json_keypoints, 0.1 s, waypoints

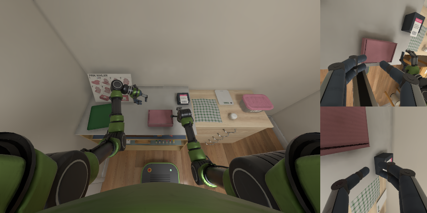R 589 -166 980, 79 2 -62, 62 1 79, 20, tips 0 -18 145, 12 18 146, -12 19 146. L 600 137 1126, 4 -37 -93, 8 -92 37, 29, tips 0 22 144, 12 -24 146, -12 -24 146. Base. Head 0 57. Camera 104 1 1824, 54 0 -84, 0 -100 0
{"right": {"points": [494.4, -168.0, 1054.0, 576.7, -165.8, 964.5, 601.2, -165.5, 995.8], "thumb": [0.0, -18.2, 144.7], "index": [11.5, 18.2, 146.1], "middle": [-11.5, 19.2, 145.9]}, "left": {"points": [595.3, 180.9, 1236.9, 601.6, 113.8, 1134.7, 597.5, 159.4, 1116.3], "thumb": [0.0, 22.4, 144.3], "index": [11.5, -24.0, 145.9], "middle": [-11.5, -24.2, 146.0]}, "base": [0.0, 0.0, 0.000], "head": [0.001, 1.000]}

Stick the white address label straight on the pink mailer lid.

{"right": {"points": [514.5, -203.5, 1044.6, 604.2, -201.6, 962.2, 626.9, -201.2, 997.7], "thumb": [0.0, -20.4, 144.9], "index": [11.5, 18.4, 146.3], "middle": [-11.5, 19.0, 146.2]}, "left": {"points": [594.3, 180.6, 1237.8, 601.4, 111.5, 1136.0, 597.2, 163.0, 1115.9], "thumb": [0.0, 26.9, 145.1], "index": [11.5, -26.4, 146.7], "middle": [-11.5, -26.5, 146.9]}, "base": [0.1, -0.2, -0.001], "head": [0.003, 1.000]}
